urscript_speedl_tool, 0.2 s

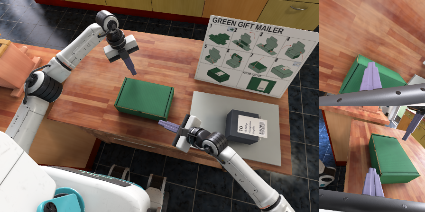R -25 701 211, -66 60 45, 46 -15 87, 0. L -157 666 455, 16 98 -12, 91 -10 41, 0. Base. Camera 1614, -5 92 38, 100 5 0

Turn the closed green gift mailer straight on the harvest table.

speedl(in_tool([-0.005, -0.005, 0.059, 0.04, -0.05, 0.44]), a=5) # right
rq_move(255) # right
speedl(in_tool([0.072, -0.015, 0.087, 0.07, -0.05, -0.04]), a=5) # left
rq_move(255) # left
set_base([0.000, 0.000, 0.00])
